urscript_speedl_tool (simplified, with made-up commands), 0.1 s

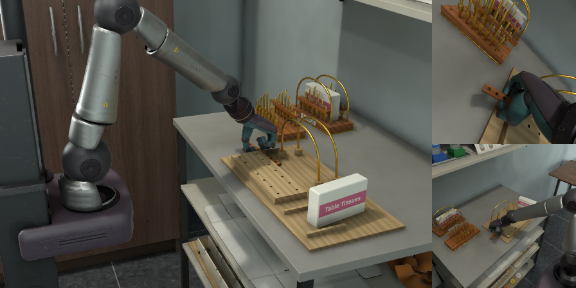R 119 660 1425, 0 100 0, 89 0 45, 6, tips 17 30 107, 18 60 108, 6 43 75, -10 40 66, -21 39 60. Base. Camera 668, 0 41 91, 100 0 0

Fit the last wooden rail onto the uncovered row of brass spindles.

speedl(in_tool([-0.008, -0.007, 0.005, 0.00, 0.00, 0.00]), a=5)
rq_move(246)
set_thumb([-0.001, 0.029, -0.009])
set_index([0.001, -0.027, -0.007])
set_middle([0.000, 0.000, -0.010])
set_ring([0.001, -0.001, -0.019])
set_little([0.001, 0.007, -0.017])
set_base([0.000, 0.000, 0.00])
